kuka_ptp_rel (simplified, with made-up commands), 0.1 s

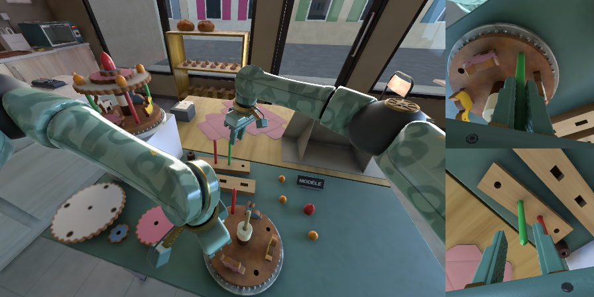R joints 102 10 -92 58 123 -98 32, 627 -50 181, 10 11 -99, -71 70 0, 31. L joints 112 18 -107 133 106 -80 81, 314 23 139, 8 -13 -99, 84 55 -1, 11. Torso joints 292. Base. Head 0 41. Camera 169 0 535, 75 0 -66, 0 -100 0

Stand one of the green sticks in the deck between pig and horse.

L: PTP_REL {A1 -0.33, A2 -0.10, A3 -0.26, A4 0.05, A5 -0.57, A6 0.07, A7 0.25}
L: GRIP(8.2)
